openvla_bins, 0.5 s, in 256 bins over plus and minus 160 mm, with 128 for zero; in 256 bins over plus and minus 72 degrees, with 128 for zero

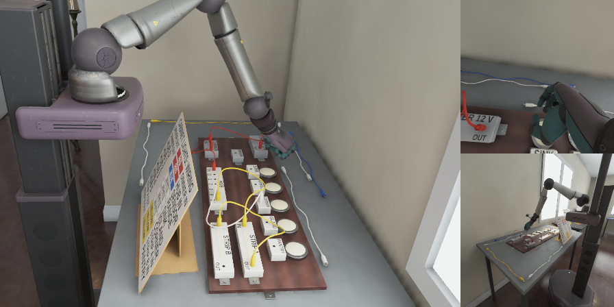R 163 -2 1396, -14 59 79, 96 28 -3, 8, tips 18 30 107, 18 64 108, 6 43 74, -10 40 66, -22 39 60. Base. Camera 1510, 6 -89 -46

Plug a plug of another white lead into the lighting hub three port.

135 145 137 134 133 129 23 128 128 128 128 128 128 128 128 128 128 128 128 128 128 128 128 128 128
